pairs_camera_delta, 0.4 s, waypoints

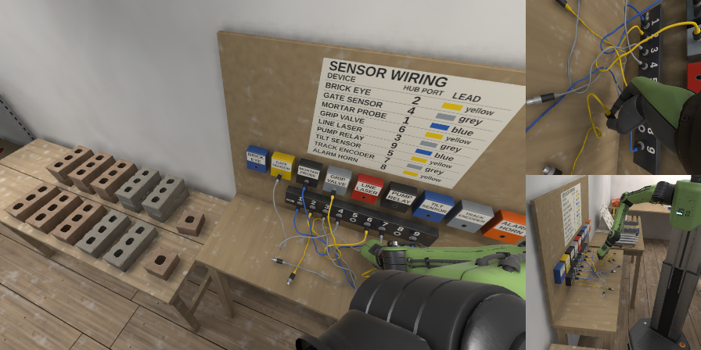R 368 283 761, 55 58 60, -43 -41 80, 2, tips 14 36 123, 16 60 125, 7 45 62, -11 44 56. Base. Head -34 46. Camera 1674, 0 -70 -72

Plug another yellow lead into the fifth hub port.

position x=-43 y=-36 z=+25 rotation rx=+2.1 ry=-13.9 rz=-9.2 grip=-2 thumb thumb_x=+3 thumb_y=+21 thumb_z=-8 index index_x=+4 index_y=-21 index_z=-8 middle middle_x=+0 middle_y=+0 middle_z=+0 ring ring_x=+0 ring_y=+0 ring_z=+0 | base forward=+0 left=+0 turn_left=+0.0
